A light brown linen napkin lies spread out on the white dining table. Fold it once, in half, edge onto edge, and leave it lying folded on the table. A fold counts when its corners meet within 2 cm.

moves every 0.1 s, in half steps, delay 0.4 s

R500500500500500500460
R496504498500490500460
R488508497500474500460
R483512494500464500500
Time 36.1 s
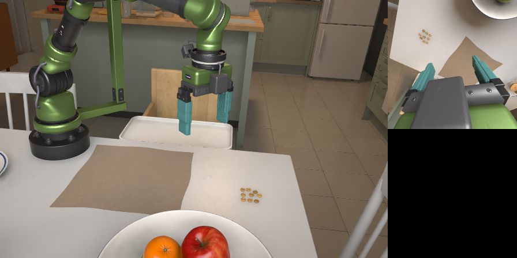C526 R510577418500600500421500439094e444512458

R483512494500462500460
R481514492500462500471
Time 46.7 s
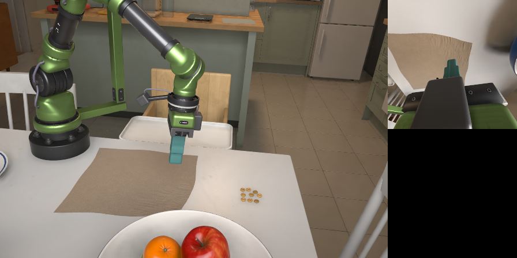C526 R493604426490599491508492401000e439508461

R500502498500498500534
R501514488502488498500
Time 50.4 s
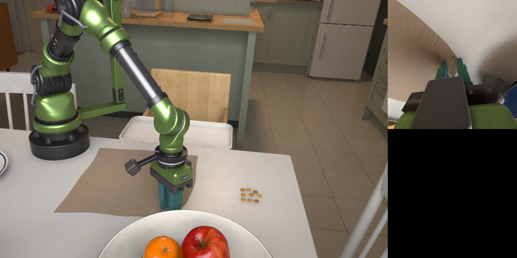C526 R493629410500600500563500422025e443521441

R500504500500500500497
hold
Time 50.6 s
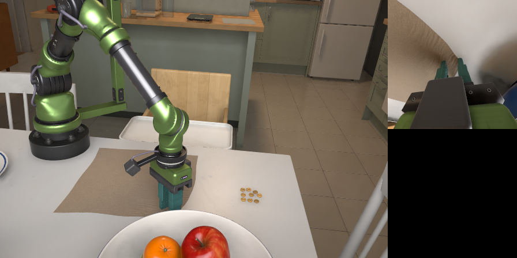C526 R493629410500600500563499422027e443520441

R498504500500500500497
hold
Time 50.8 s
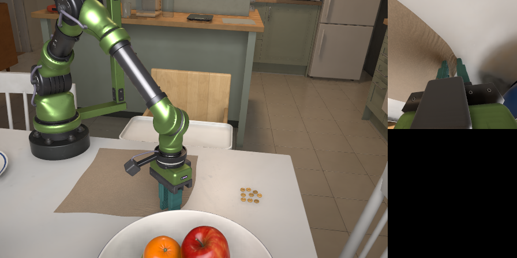C526 R493629410500600500563500422023e443520441

R498504502500500500497
hold
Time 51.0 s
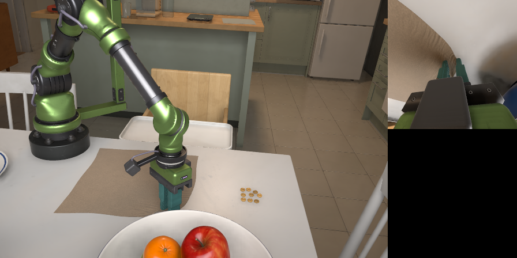C526 R493629410500600500563499422020e443520441

R500504500502500502497
hold
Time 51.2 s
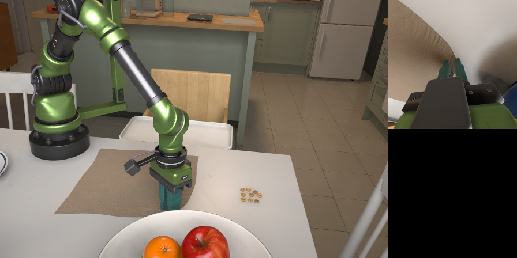C526 R493629410500600500563499422017e443520441

R500504500500500500497
hold
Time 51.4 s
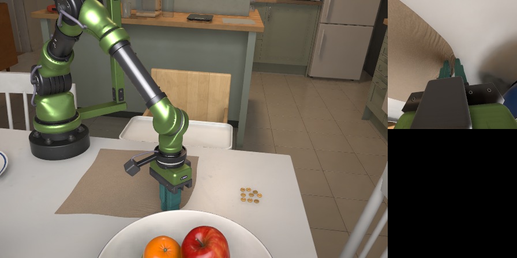C526 R493629410501600499563499422015e443520441

R498504502500502500497
hold
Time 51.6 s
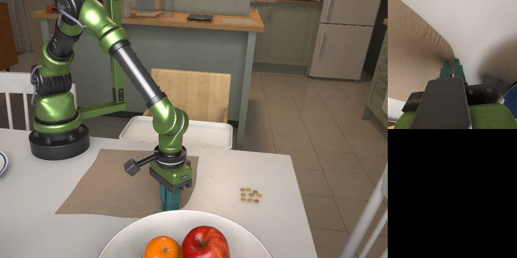C526 R493629410500600500563500422012e443521441

hold
hold
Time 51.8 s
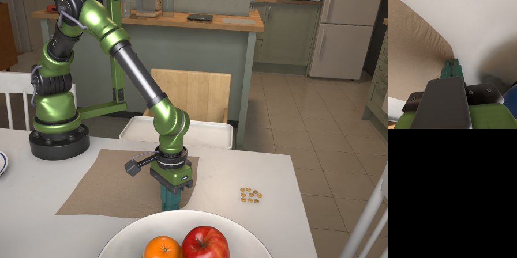C526 R493629410500600500563500422008e443521441

R504492500500502502497
R510478499500506502500
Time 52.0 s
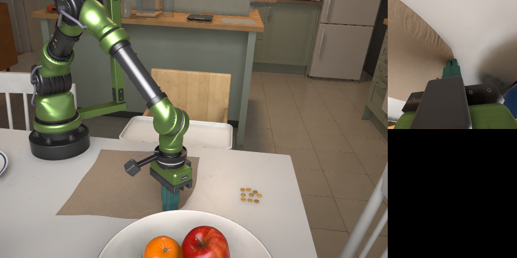C526 R493629410500600500562500422002e443521441

R520464498498512502500
R524454500498518502504
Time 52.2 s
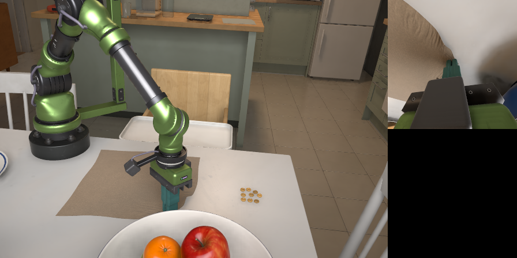C526 R493629410500600500562500422002e443521441

R532444503498524502500
R532438505498528504500
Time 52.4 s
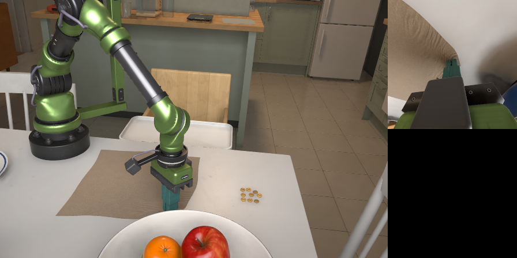C526 R494627410500600500561500420002e443520442

R525440513496530504500
R514448522494532503500
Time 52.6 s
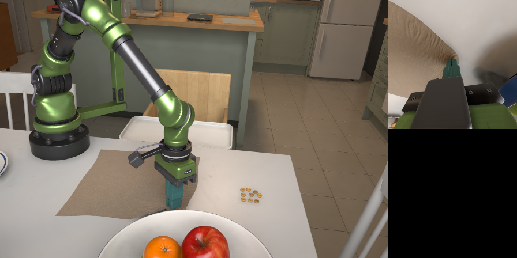C526 R497622410499600499556500417002e444519444

R499460532494534503500
R486468541493534505500
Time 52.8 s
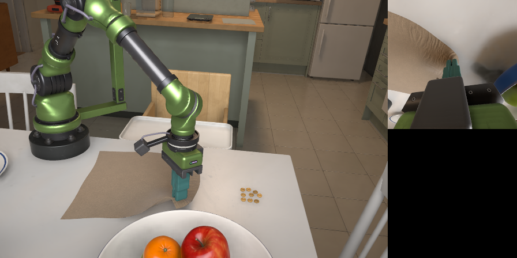C526 R500616411498600498547500412002e445518446

R471478549493532505500
R464486555493530505500
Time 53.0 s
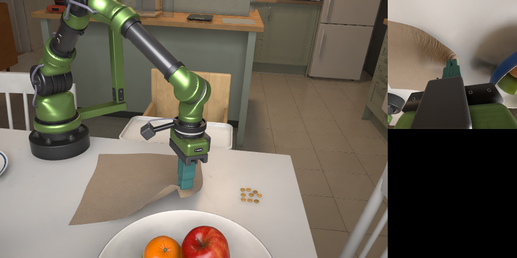C526 R502610413496600496536498407002e445516450

R463492548493526505500
R470496539496522504500
